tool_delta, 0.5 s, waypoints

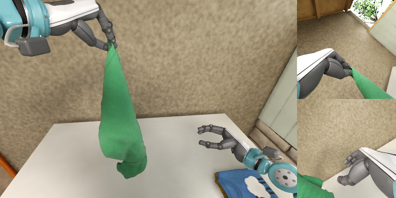R 195 370 345, -96 15 25, 25 0 97, 44, tips 15 17 124, 21 77 126, 4 76 125. L -94 60 349, 36 72 59, -41 69 -59, 0, tips 15 -40 125, 22 -51 126, 8 -52 125. Base. Head -6 32. Camera 1491, 0 52 85, 100 0 0

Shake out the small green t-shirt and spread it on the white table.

R500500499500500500501t499499500i500499500m500500500 L490503500481470509500t505464481i497526486m497512493 B500500500
